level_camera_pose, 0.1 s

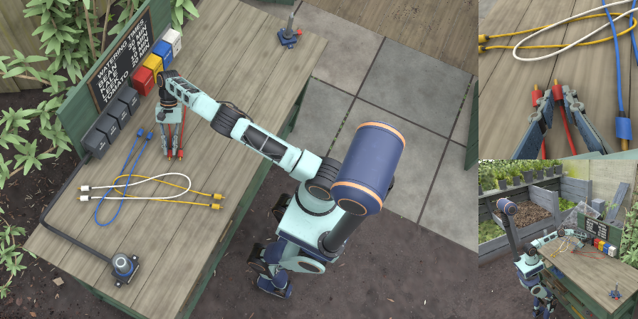R -169 1752 858, 1 78 -63, -100 0 -1, 18. Base. Camera 1777, 5 90 42, 100 -6 0
R458938465501578437400500499018 B500500500

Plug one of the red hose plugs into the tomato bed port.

R458937465501578437400500500000
